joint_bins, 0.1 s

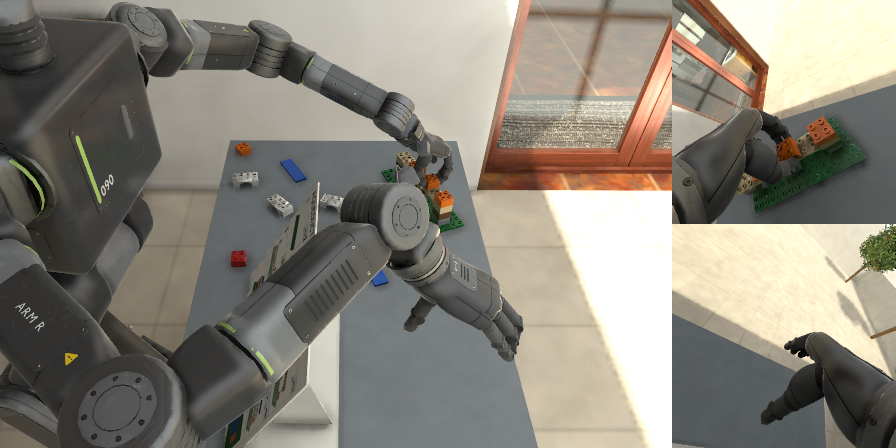R joints 86 37 -80 95 -124 78 -121, 568 -146 1095, 0 0 -100, 100 0 0, 96, tips 15 -12 123, 21 106 124, 4 106 125, -13 107 122, -28 104 102. L joints 48 56 -65 73 38 -50 62, 545 474 845, 0 0 -100, -86 -51 0, 26, tips 17 -27 124, 24 -68 125, 6 -68 125, -10 -43 56, -22 -42 51. Torso joints 382. Base. Camera 478 -599 1688, -11 72 -69, 99 15 0

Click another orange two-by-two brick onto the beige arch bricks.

128 128 128 128 128 128 128 255 128 128 128 128 128 128 128 128 128 128 128 128 128 128 128 127 127 128 126 127 129 128 29 128 128 128 128 128 128 128 128 128 128 128 128 128 128 128 128 128 128 128
